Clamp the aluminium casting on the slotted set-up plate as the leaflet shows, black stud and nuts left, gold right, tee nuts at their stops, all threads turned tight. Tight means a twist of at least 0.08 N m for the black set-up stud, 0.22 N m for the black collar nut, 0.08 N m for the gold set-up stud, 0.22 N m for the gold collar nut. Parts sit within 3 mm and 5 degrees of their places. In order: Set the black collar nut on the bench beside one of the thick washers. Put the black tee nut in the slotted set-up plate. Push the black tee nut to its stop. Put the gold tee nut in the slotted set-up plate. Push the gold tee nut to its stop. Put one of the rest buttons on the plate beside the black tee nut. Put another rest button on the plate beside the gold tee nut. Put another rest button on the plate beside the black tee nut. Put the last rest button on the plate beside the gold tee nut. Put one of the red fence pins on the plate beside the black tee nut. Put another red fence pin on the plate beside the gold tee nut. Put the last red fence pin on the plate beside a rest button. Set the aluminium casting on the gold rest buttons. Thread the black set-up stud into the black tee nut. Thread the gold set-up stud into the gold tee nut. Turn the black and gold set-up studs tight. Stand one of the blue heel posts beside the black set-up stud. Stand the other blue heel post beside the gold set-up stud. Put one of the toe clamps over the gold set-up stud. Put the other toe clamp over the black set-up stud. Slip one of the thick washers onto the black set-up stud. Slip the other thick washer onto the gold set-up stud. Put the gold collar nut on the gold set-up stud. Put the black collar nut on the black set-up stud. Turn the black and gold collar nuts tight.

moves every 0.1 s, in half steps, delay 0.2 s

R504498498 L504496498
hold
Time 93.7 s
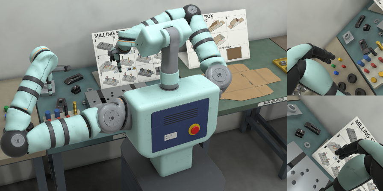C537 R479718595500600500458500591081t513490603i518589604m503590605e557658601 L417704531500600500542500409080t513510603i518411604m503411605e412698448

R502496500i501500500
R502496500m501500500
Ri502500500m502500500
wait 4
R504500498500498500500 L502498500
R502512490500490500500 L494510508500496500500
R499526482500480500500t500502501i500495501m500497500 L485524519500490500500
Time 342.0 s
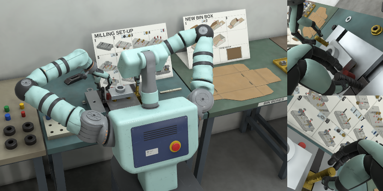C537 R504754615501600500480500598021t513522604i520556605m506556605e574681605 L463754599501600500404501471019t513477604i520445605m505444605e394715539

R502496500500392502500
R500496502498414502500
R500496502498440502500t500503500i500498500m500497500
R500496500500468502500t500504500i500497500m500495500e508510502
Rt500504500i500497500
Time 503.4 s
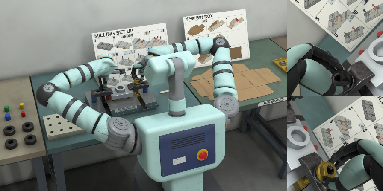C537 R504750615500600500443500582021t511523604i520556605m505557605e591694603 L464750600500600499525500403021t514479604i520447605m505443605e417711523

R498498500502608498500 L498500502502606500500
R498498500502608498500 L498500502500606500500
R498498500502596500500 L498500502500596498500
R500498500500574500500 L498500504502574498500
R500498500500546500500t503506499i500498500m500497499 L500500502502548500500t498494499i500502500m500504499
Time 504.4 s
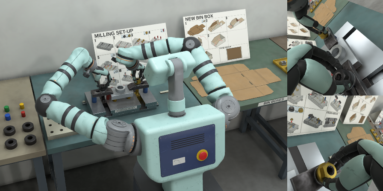C537 R504750615501600500571500571023t509521604i520557605m504557605e559689590 L463750599500600500409500458022t517480604i520446605m506443605e416724526

Rt502495500i500505500m500505500 Lt498505500i500491500m500495500
Rm501504500 Lt497504500i499490500
Ri500503500m501503500
R504496498500494500500t501499500 L502496498500494500500t498500500i500498501
R504498498500476500500i500501500 L502496498500476500500
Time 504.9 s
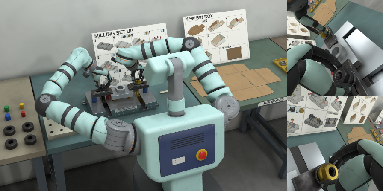C537 R504750615501600500571500571034t511516604i520562605m505562605e559689590 L463750599500600500409500458035t515485604i520438605m506437605e416724526

R504498500500452500500e533502521 L502496500500452500500
R504496500500424500500 L504496500500424502500i500501500
R504496500500404502500 L504498500500404502500
R502496500500396502500 L504496498500396500500
R502498500500394500500 L504496500500394498500
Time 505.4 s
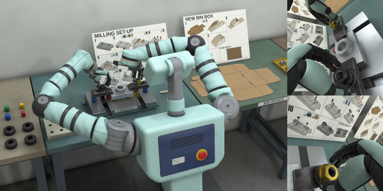C537 R504750615501600500541500591036t512515604i520563605m505563605e567688594 L463750599500600499430499429036t513485604i520436606m506436605e414721520

R502498500500394500500 L502496500502394500500
R502498500498394500500t501503500i500497500m500496500 L502496500502394500500t500497500i500504500m500504500
R502498500498396500500t501505500i500495500m500495500 L502496500500394500500t500495500i500506500m500505500
R504498500498400502500m500495500 L502496500500398502500t500495500i500506500m500505500e547448564
R502498502500418502500t500504500i500495500m500495500 L500494500500416502500t500501500i500506500m500505500
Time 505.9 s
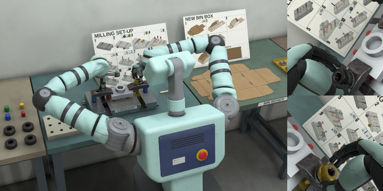C537 R504750615501600501445500584035t512515604i520563605m505563605e590693603 L463750599501600500521500402035t513485605i520437606m506437605e417711521

R502496502500444502500t500500501i500495500m500495500 L500496500500442502500m500505500
R500498500498472502500i500499500m500499499 L500498498498472500500t501495499i500502499m500502499
R500498498498498500500t500505499i500498499m500497498 L500498496498496500500t501487498i499503499m499503499
R500498496500524500500t501511498i499496499m500496498 L502498496500522500500t501483497i499505499m499504498
R502498496500548500500t501513497i499495499m500494498 L502498496500548500500t501486497i499504499m499505498
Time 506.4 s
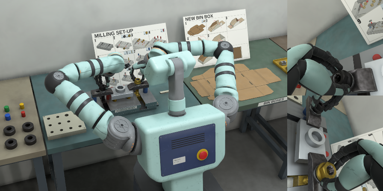C537 R504750615500600501406499534026t513519605i520557605m505556606e600702607 L463750600500600500576500435027t512484605i520445605m506443606e426701532

R502498496498576500500t502511498i499494499m500493498 L500498498500576500500t500486496i500506498m500508497
R500498498498598500500t502511497i499493498m500492497 L500500498500598500500t499488497m500509497
R498498498500606500500m500491497 L498500498500606500500t498488497
R498498498502608498500t503512497 L498498498500608500500t497488497i499505499
R500498500500608498500 L498498500500608498500
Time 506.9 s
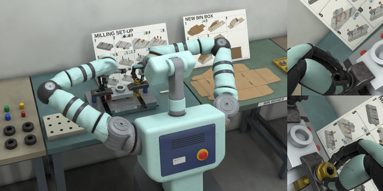C537 R504750615500600500437500577023t512521604i520556605m505556605e593695604 L464750600500600500533500405021t515478604i520447605m505442605e418709524

R502498500500610500500 L498500500502608498500
R500498500502610500500 L498500502502608498500
R500498498502604498500 L498498502502602500500
R500498500502584500500 L498498504502584498500
R500498500502558500500t503509498i499496499m499495498 L498500504500560498500t496491498i499503499m500505499
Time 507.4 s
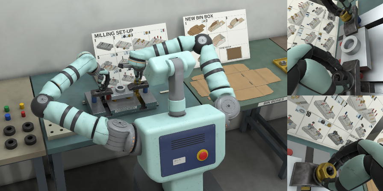C537 R505750615500600500532500595023t511521604i520555605m506556605e570688594 L464750599500600499437499422021t515479604i520448605m505443605e414720519

R500498502500530500500t501503500i500499500m500498500 L500500504500530500500t498497500i500501500m500501500
R500498502500504500500t500499500i500501500m500501500e494510504 L500498504500502502500t499501500i500499500m500499500
R500498502500476500500t501498500i500501500m501501500 L500498504500476500500t499501500i500499500m500498500
R502498502500452502500t501498500i500502500m500502500 L500500502500452500500t498502500i500498500m500498500
R502498500500424502500t501498500i500503500m500503500 L502498500500424502500t498502500i500498500m500497500
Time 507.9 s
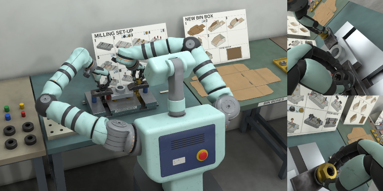C537 R504750615501600500569500572024t510520604i520556605m505556605e560689590 L463750599500600499410500456023t517480605i520447605m505442605e416724526

R502496498500404500500t501496500i500505500m500506500 L502498500500402502500t498505500i500492500m500495500
R504496498500396500500t502497500i500505500 L502498500502394500500t498504500i500489500
R502498500500394502500t502498500 L502496500502396500500t498503500i499490500
R502498500500394502500 L502496500502394500500t498501500i500497500
R502498498500396500500t501505500i500497500m500496500 L502496500500394500500t498494500i500504500m500504500e526458539
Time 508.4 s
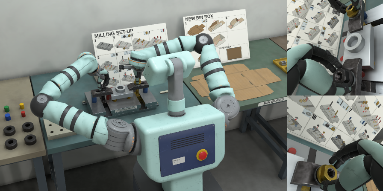C537 R504750615501600500503500600034t511515604i520561605m506562605e576688597 L463750600500600499463499407034t515485605i520439605m505437605e414717517

R502496498500394500500t500506500i500496500m500495500 L502496498500394500500t499493500i500511500m500505500
R502496500498398502500t500506500m500495500 L502496498500398500500t500497500m500505500
R504498502498420502500t500505500i500496500m500495500 L502496500500416502500t500501500i500504500m500505500
R502498502500444502500t500499500i500496500m500496500 L502496500500442502500t500499500m500501500
R500498500500472502500t500503499i500499500m500499499 L500496498500470502500t501493499i500501500m500502499
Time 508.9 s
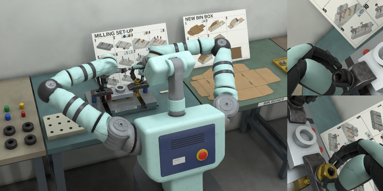C537 R504750615501600501418500557027t513519604i520559605m506559605e597698605 L463750599501600500557499418027t512482605i520443605m505441605e422705527

R500498498498498500500t500509498i499498499m500497498 L500498496500496500500t501490498i499503499m500503498
R500498496498524500500t500514497i499497499m500496498 L502498496500524500500t501489498i499504499m500504499
R500498496500548500500t500510498m500496499 L502498498500548500500t500489498i499504499m500506499
R500498498500574498500t501510498 L500498498498576500500m500506498
R500498498500596498500i500496499m499495498 L500498498498596500500t500488497i500505499m500507498
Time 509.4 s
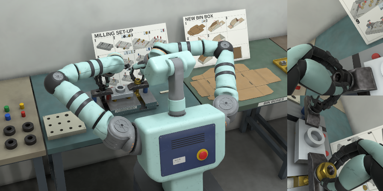C537 R504751615499600500409499542026t512520604i520559605m506557605e600701607 L463750600500600501571500430024t513480604i520445605m505442605e425702531

R500498498500606500500t502510498i500496499m499494498 L500500498500604498500t500487497i500506499m500508498
R500498500500608500500t503511498 L500500498502608498500t500486496m500508497
R500498500502608500500t505512497i499496499m500495498 L500498498502608498500
R500498500502608498500 L500500500500606500500
R498498500500608498500t507512497 L500500502500606500500
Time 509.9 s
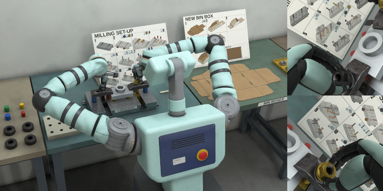C537 R504751615500600499472501596021t509522604i520556604m505555605e584690600 L463750599500600500492500400023t513480605i520445605m505442605e415714518

R498498500502604500500 L500498502500602498500
R498498500502584500500e433516479 L502498502500584498500
R498498502500560500500t506508498i500498500m500497499 L502498500500560498500t499490498i499504499m500506498
R498498500500530500500t502502500i500499500m500499500 L502500500498530500500t499497500i500501500m500502500
Rt500499500i500501500m500501500 L502500498t499501500i500499500m500499500
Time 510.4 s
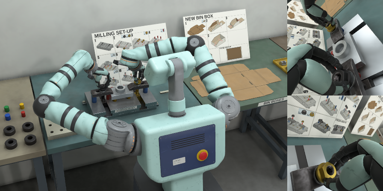C537 R505750614501600500561500580021t509522604i519556604m505556604e563689592 L463750599500600501416500446023t514480604i520445605m506443605e415723523

Rt500499500i500501500 Lt499501500i500499500m500498500
Rt500498500i500502500m500502500 Lt500502500i500498500m500497500
R502498498t501498500i500503500m500502500 Lt500503500i500498500m500497500
Rt502495500i500505500m500505500 Lt500506500i500493500m500495500
Rt504495500 Lt499505500i499492500
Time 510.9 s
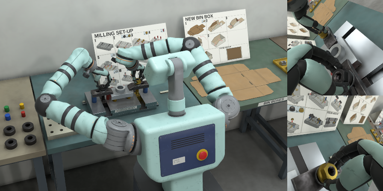C537 R504751615501600500570500571025t508520604i520557605m505558605e559689590 L463750599500600500409500458027t514481605i521443606m506441605e416723525

Rt504496500m500504500 Lt499502500i499494499m500498500
R504496498500494500500 L504496498500494500500i500498500
R504496498500476500500t501500501i500501501 L502496500500474500500t499499500i500501500
R502496500500452500500 L502496500500452500500
R502498500500424502500t501501500 L504496500500424500500
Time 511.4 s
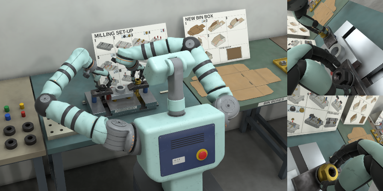C537 R504751615501600500569500572036t512515604i520562605m505563605e560689590 L463751599500600500410500456037t513486605i520435605m506436605e416723525

R502498500500404502500 L502496500500404500500
R504496500500396500500 L504494500500396500500
R504496500500394500500 L504496500500394500500
R502498500500394502500 L502496502502394500500
R502498500498396502500t500503501i500496500m500497501e588548539 L502496502502394500500t500496500i500504500m500503500
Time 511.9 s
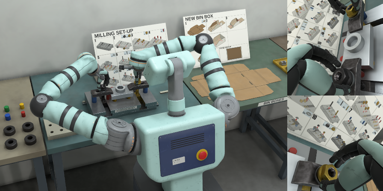C537 R504751615501600500503500600035t513515604i520563606m505563605e576688597 L463751599500600499463499407036t513485605i520436605m506436605e414716517

R502498500498396500500t500504501i500494500m500492501 L500496500500392500500t500494500i500505500m500505500e540454560
R502498502500400500500t500504500i500494500m500495500 L500496500500398502500i500505500
R502496502500418502500t500506500i500494500m500494500 L502494500500418502500t500501500i500505500m500505500
R502498500498444502500t500504499i500498499m500498499 L502496498500442502500i500505500m500505500
R500498500498472502500t500509498i500496498m500496498 L500496498500470502500t501495499i500502499m499501499
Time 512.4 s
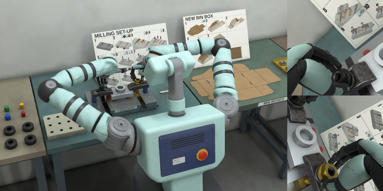C537 R504751615501600501418500557027t513518605i520558606m505558606e597698605 L463750600501600500557500418028t512482605i520441605m506440605e422705528

R500498500498498500500t499510497i499495498 L500498498498498500500t501488498i500503499m499503499
R500498498500524500500t499511498m500494498 L500498496498524500500t501484497i499504499m499505498
R500498498500548500500t499510498 L500498496500548500500t501486497m500506498
R502498498498576498500t500510498 L502498498500576498500t500487497i499505499m500509497
R502498500500596498500 L502498500500596498500
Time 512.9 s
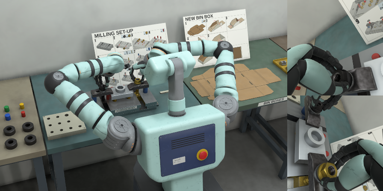C537 R504751615499600501409499541025t513520604i520557605m505558605e599701607 L463750600500600500571500430022t513479604i520446605m505442605e425702531

R500498500500606500500 L498500498500606500500
R500498500500606500500t501512497i499495499m500493497 L498500498500608500500t498488497
R502498500500606500500t501511498m500493498 L500500500502608500500
R502498500502606500500t502512497 L500500502502606498500
R504498500502606500500t502514497m500492497 L498500502500606498500
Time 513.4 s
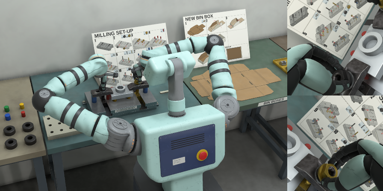C537 R504751615500600500473500596024t512520604i520556605m505557605e584690600 L463750599500600499492499400021t515478605i520446605m505442605e415714519

R504498500500602500500i499495499 L500498502500602500500t496487497
R502498500500582500500 L500498502502584500500
R502498500500556500500t501510498i500497500m500494498 L500498504502560498500t496491498i500503499m500506498
R504498500500526500500t501503500i500499500m500498500 L502498504500530500500t499497500i500501500m500502500
R504498500500502500500t500499500i500501500m500501500 L502498504500502500500t499501500i500499500m500499500
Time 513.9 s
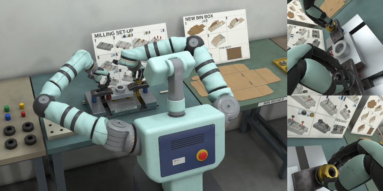C537 R504751615500600500562500579023t512520604i520555605m505557606e562688591 L463750599500600500416500446021t516478605i520446605m505443605e415723524

R504498500500476500500t500498500i500502500 L502500502500476500500t499501500i500498500m500498500e498490490
R504498500500450500500t500498500i500503500m500503500 L502500502500452500500t498502500i500498500m500497500
R504498500500422500500t500498500i500503500m500503500e557500530 L502498500500424500500t499502500i499498500m500496500
R502498500500402500500t500496500i500505500m500506500 L502498498500402500500t499505500i499494500m500495500
R502496498500396500500m500504500 L504496500500396500500t498505499i500492500
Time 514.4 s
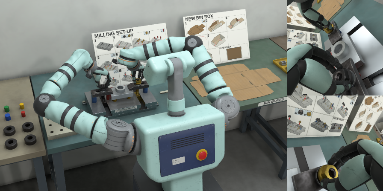C537 R504751615500600500556499583028t513518605i520557605m505559606e563688591 L463750600500600500419500441026t516481605i520443605m505441606e415721523

R504496498500394500500i500504500 L504496500500394500500t497504499
R502498498500392500500t500500499 L502496500500394500500t497501499i500498500
R502498498498392500500t500506500i500496500m500496500 L502496500502394500500t498495500i500504500m500504500
R502496498498394502500m500494499 L502496500502392500500t500492500i500510500m500506500
R502496500500400502500i500495500m500494499 L502496498500398500500i500505500
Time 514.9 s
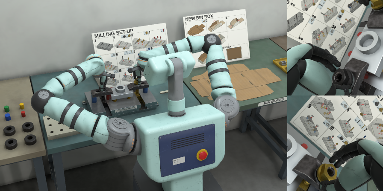C537 R504751615501600501464500593037t512514605i520563605m505564606e585691601 L463751600500600499501499400038t513487604i520436605m505436606e416712519

R502496500500418502500t500505500i500495500m500494500 L502496498500418502500t500501500i500505500m500506500
R500496500500442502500t500505500i500495500 L500496498500442502500t501498500i500501500m500502499
R500498498498470502500t500504499i500498499m500499499 L500496498498470502500t501493499i500503500m500503499
R500498498498496500500t500509498i499497499m500497498 L500498498498496500500i500502499
R500498498500524500500t501514496i499494498m500495497 L500498498500522500500t500492499i500503499m500504499
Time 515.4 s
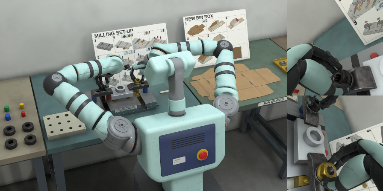C537 R504751615500600501407500538024t513520605i520557606m505557606e599701607 L463750600501600501574500433027t512483604i520444605m505443606e425701531

R500498498500548500500 L500498496500548500500t500495499
R500498498500576500500t502514497i499493499m500493498 L500498498500576500500t499494499m500506498
R500498498500596500500t502513497 L500498498500596500500t499493499i500502500
R500498498500604500500 L500498498500606500500t499491498i499502500m500507498
R500498498500608500500 L500498500500608500500t499490498i499503500
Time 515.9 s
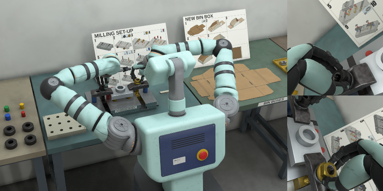C537 R504751615500600500423500564022t512522604i520556605m505557605e596697605 L463750600500600500550500414023t514480604i520446605m505442605e421707527

R500500500500608498500 L500498500500608498500t499488497i499503499m500508497
R500500500502608498500t505513496 L498500500500608498500t499487497i500504499m500509497
R502500500502608498500 L498500500502608498500e499534520
R502500500500602500500 L500500502502602498500
R500498500500582500500t506515497 L500498502500582498500t497488497
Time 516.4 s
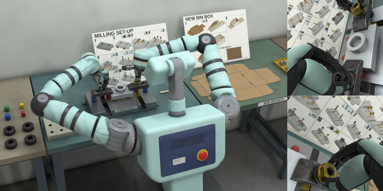C537 R504751615500600500513500599022t510521604i520555605m505556605e574688596 L463750599500600499454499411022t514480604i520447605m506443606e414718518

R500498500500558500500t505510498i499497499m500496498 L502498502500558500500t498491498i499503499m499506498
R500498498500530500500t502503500i500499500m500499500 L502498502500530500500t499497500i500501500m500502500
Rt500499500i500501500m500501500 L500498500t499500500i500499500m500499500
Rt500498500i500501500m500501500 Lt499501500i500498500m500498500
Rt500498500i500502500m500502500 Lt499502500i500498500m500497500
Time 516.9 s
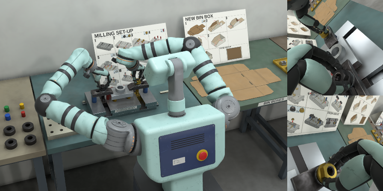C537 R504751615500600500570500571022t510521604i520555605m505557605e559689590 L463750599501600500410500457022t516480605i520447605m505443606e416723526

Rt501497500i500503500m500503500 Lt499503500i500497500m500497500
Rt501494500i500507500m500506500 Lt498506500i500492500m500495500
R504498498t502495500 L504498498i499490500
Rt502498500 Lt498502500i499493500
Rt502500500 Lt498499500i500498500
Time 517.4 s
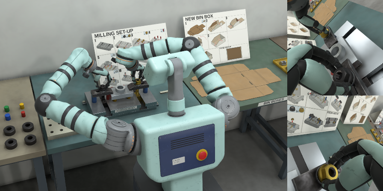C537 R504751615501600500571500571030t510517604i520559606m505560605e559689590 L463751599501600500410500457031t515484605i520442605m506439606e416723525

R502496498500486500500 L502496498500486502500
R502498498500464500500 L502496500500464502500
R504498500500436500500e547500526 L504496500500438500500
R504496500500412500500 L504496500500412500500
R504496500500400502500 L504496500500398500500
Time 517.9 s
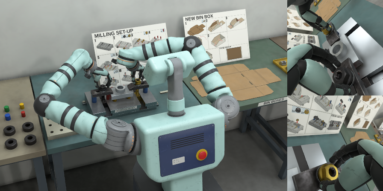C537 R504751615501600500561500579036t512515604i520563606m505564605e562688591 L463751599500600499416500446036t513485605i520436605m506436606e415722523

R502496500500396502500 L504496500502394500500
R502498500500394500500 L502496500502394500500
R502498500498394500500t500501500i500499500m500499500 L500498502500394500500t500498499m500502499
R502498500498394500500t500505500i500494500m500495500 L502498502500394500500t500494499i500505500m500506499
R502498500500394502500 L502496500500394500500t500494500
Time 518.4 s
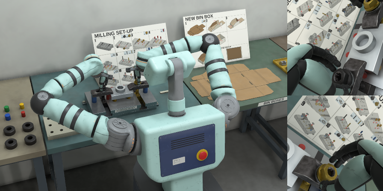C537 R504751615501600501473499596036t512515604i520563606m505564605e583690600 L463751599500600500492500400036t513485605i520436605m506436606e415713518

R502498500500408502500t500505500i500494500m500495500 L502496498500406502500t500501500i500505500m500505500e548448560
R502496502498430502500t500499500i500495500m500495500 L500496498500428502500i500505500m500504500
R502498500498458502500t500502500i500498500m500499500 L500496498500456502500i500505500m500499500
Rt501507499i499497499m500498499 Lt501495500i500501500m500501500
R500498498500512500500t501512497i499495498m500496498 L502498498498512500500t501489499i499501499m500503499
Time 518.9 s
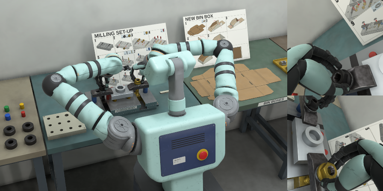C537 R504751615500600501408500540026t512519604i520557606m505558605e599700606 L463751600501600501571500430028t512483604i520442605m506442605e425701531

R500498498500536498500t501512497i499494498 L502496498500536500500t501484497i499504499m499506498
R500498498498562498500t501508499m500495499 L500498498500562500500i499504499m499507498
R500498498498588500500t502508498m500494498 L500500498500588500500t500487497i499505499m500509497
R500498498500604500500t502510498i499494499 L500500498500602500500i499506498m500509497
R500498498502608500500t503512497i499493499m500494498 L500498498500606500500
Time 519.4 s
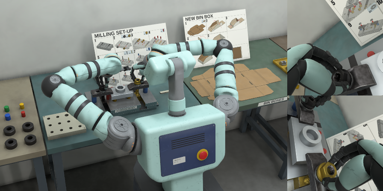C537 R504751615500600500418500557023t512521604i520556605m505557605e597698605 L463751600500600500557500418023t513479604i520444605m505442605e422705528

R500498500502608500500t503513497 L500498498500608498500i500505499
R502498500500608498500t504513497 L500498500500608498500
R502500500500608498500 L500498502500606498500
R502500498500608500500 L500500502500606498500
R502500498500594500500 L500498502502594498500t497487497
